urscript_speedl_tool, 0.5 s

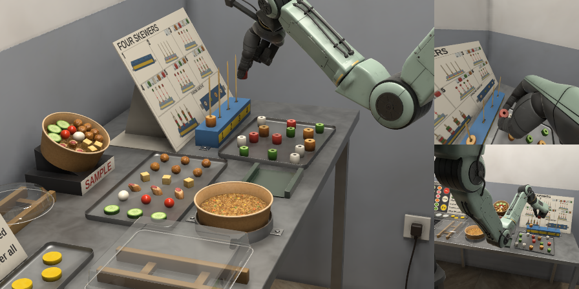R 54 492 1685, -40 91 13, 33 1 95, 6, tips 20 37 148, 21 73 150, 9 52 78, -14 50 69. Base. Camera 672, -1 38 93, 100 2 0

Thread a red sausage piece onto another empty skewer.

speedl(in_tool([0.093, 0.028, -0.001, -0.01, 0.00, 0.02]), a=5)
rq_move(255)
set_thumb([0.000, 0.000, 0.000])
set_index([0.000, 0.000, 0.000])
set_middle([0.000, 0.003, -0.003])
set_ring([0.000, 0.002, -0.001])
set_base([0.000, 0.000, 0.000])
